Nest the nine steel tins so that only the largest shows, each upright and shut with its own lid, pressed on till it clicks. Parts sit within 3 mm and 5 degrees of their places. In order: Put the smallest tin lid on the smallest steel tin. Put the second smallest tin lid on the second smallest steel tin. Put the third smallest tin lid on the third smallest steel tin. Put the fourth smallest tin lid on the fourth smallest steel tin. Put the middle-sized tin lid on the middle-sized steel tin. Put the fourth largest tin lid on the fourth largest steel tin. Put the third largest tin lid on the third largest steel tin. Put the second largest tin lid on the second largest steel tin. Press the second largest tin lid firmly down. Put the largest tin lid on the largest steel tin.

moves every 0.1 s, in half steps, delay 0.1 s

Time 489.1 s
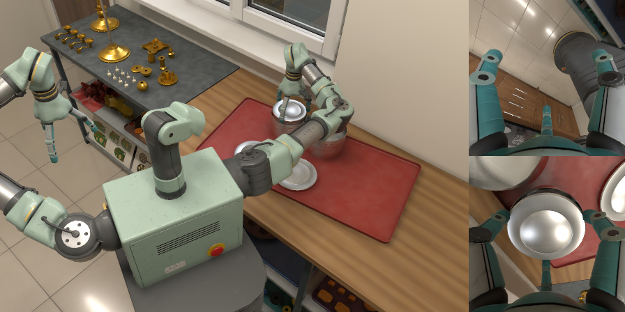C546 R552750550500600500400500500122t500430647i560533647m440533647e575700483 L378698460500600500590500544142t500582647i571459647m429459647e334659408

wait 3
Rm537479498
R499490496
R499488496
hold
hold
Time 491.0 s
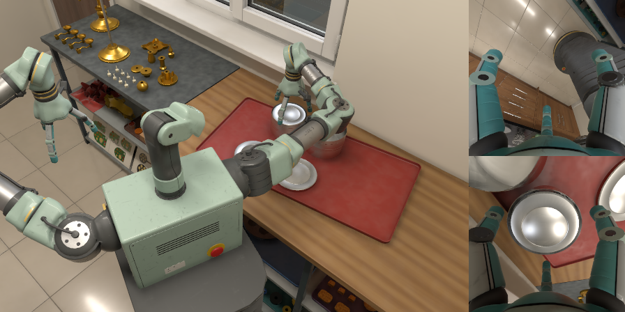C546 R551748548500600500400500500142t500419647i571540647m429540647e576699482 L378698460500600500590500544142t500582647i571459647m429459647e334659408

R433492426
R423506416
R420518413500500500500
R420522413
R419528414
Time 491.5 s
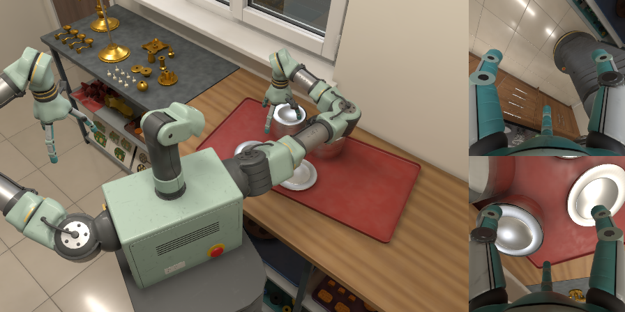C546 R535748532501600501400501500142t500418647i571541647m429541647e580699478 L378698460500600500590500544142t500582647i571459647m429459647e334659408

R422532417
R427544423
R437552430
R455554449
R474546470
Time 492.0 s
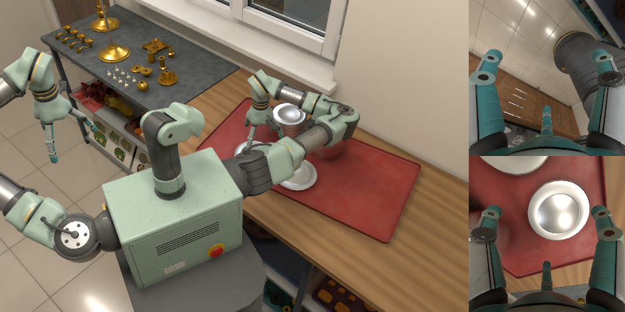C546 R520757516501600501400501500142t500418647i571541647m429541647e579703478 L378698460500600500590500544142t500582647i571459647m429459647e334659408

R489528486
hold
hold
hold
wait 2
R500498500
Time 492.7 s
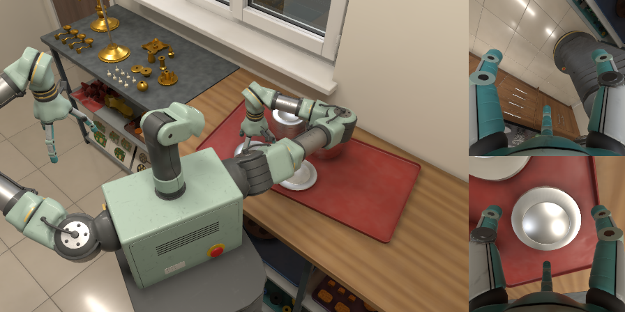C546 R517763513500600500400500500142t500418647i571541647m429541647e578706479 L378698460500600500590500544142t500582647i571459647m429459647e334659408

R500500500
hold
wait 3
Rt500496498i504503498m496503498
Rt500487492i512507492m487507492
Rt500477485i520512486m480512486
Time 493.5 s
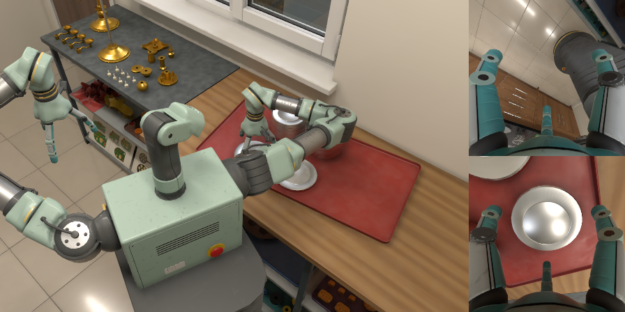C546 R517764513500600500400500500142t500416646i573542646m428542646e578706479 L378698460500600500590500544142t500582647i571459647m429459647e334659408

Rt500477483i521512484m479512484
Rt500484486i515509487m485509487
Rt500493493
Rt500499498
hold
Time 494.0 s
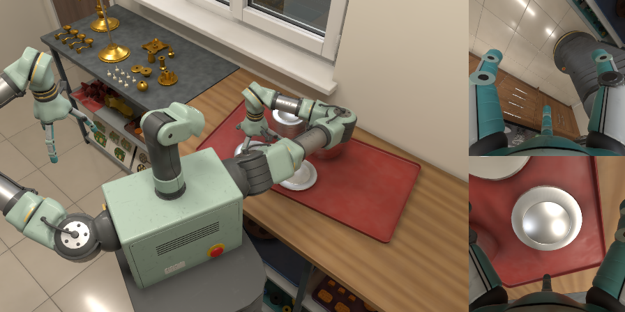C546 R517764513500600500400500500142t500391627i595555629m405555629e578706479 L378698460500600500590500544142t500582647i571459647m429459647e334659408

R500498497t500505504i496497503m504498503
R500510497t500512510i489493509m512493509
R501522499i489493508
R501532499t500513510i490494508m510494508
R500534500t500513509i493496505m508495506
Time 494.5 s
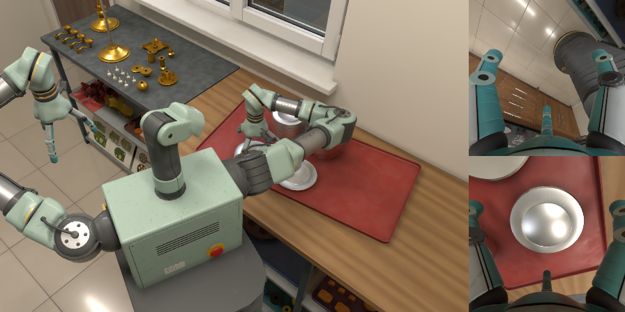C546 R517767513500600500400500500142t500403637i584548638m415549637e578707478 L378698460500600500590500544142t500582647i571459647m429459647e334659408

R499530499t500505503i495497503
R500524497t500505502i489494506m511494506
R500514497t500501500i497499502m503498502
Rt500502502i498499502m504498503
Ri499500501
